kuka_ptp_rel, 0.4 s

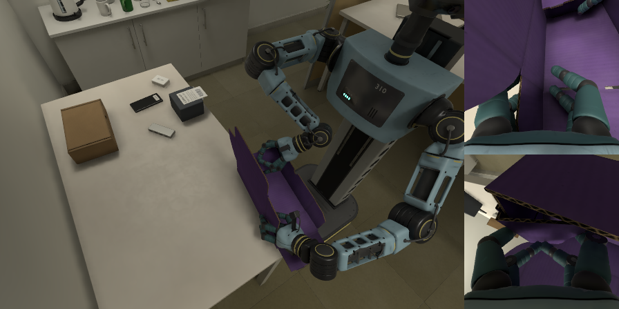R joints 96 10 -116 118 52 -106 22, 429 -79 871, 65 -41 -64, 18 90 -40, 62, tips 19 -32 131, 19 46 134, -19 5 126, -19 -6 126. L joints 34 28 -26 75 92 -79 -3, 539 109 834, 5 -84 -53, -95 12 -28, 28, tips 19 22 131, 19 -22 131, -19 -21 131, -19 21 131. Torso joints 639. Base. Camera 826 298 1618, -34 -49 -80, -84 54 3

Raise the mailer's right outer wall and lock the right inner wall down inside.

R: PTP_REL {A1 0.50, A2 3.34, A3 1.08, A4 2.84, A5 -1.15, A6 2.47, A7 0.89}
R: GRIP(53.7)
R: SET_thumb({thumb_x -0.8, thumb_y -13.6, thumb_z 3.4})
R: SET_index({index_x 0.0, index_y 21.3, index_z -2.4})
R: SET_middle({middle_x 0.0, middle_y 20.7, middle_z 10.8})
R: SET_ring({ring_x 0.0, ring_y -19.9, ring_z 10.9})
L: PTP_REL {A1 -0.36, A2 0.07, A3 0.00, A4 0.33, A5 -0.04, A6 0.16, A7 0.03}
L: GRIP(24.6)
L: SET_thumb({thumb_x 0.0, thumb_y 1.0, thumb_z 0.0})
L: SET_index({index_x 0.0, index_y -4.2, index_z 1.1})
L: SET_middle({middle_x 0.0, middle_y -4.8, middle_z 1.3})
L: SET_ring({ring_x 0.0, ring_y 0.1, ring_z -1.1})
